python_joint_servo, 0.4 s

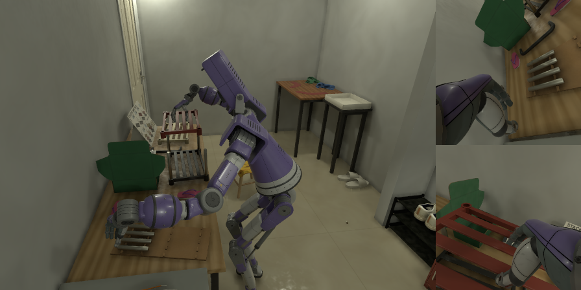R joints 67 73 -17 92 96 -79 0, 498 -387 319, -8 28 -96, 96 26 0, 60, tips 14 10 124, 21 85 125, 4 86 125, -13 86 122. L joints 57 57 4 59 80 -82 -88, 518 555 182, 28 19 -94, -57 82 0, 30, tips 15 -24 124, 21 -69 125, 4 -70 125, -13 -70 122. Torso joints 430. Base. Camera 23 1281 955, 12 -89 -43, -99 -13 -1
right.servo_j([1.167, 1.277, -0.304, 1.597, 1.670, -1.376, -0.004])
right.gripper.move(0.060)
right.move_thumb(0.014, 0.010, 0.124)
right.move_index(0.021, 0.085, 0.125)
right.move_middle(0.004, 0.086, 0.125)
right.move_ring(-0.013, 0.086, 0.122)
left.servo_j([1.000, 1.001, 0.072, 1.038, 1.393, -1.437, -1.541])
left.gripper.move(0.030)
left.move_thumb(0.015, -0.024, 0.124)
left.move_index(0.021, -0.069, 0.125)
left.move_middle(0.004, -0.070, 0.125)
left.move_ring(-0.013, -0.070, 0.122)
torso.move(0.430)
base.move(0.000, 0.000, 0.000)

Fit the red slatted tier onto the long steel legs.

right.servo_j([1.171, 1.276, -0.304, 1.595, 1.670, -1.379, -0.005])
right.gripper.move(0.045)
right.move_thumb(0.016, 0.042, 0.118)
right.move_index(0.020, 0.067, 0.123)
right.move_middle(0.005, 0.075, 0.123)
right.move_ring(-0.012, 0.081, 0.122)
left.gripper.move(0.031)
left.move_thumb(0.014, -0.024, 0.124)
left.move_ring(-0.013, -0.070, 0.121)
base.move(-0.013, 0.031, 0.001)
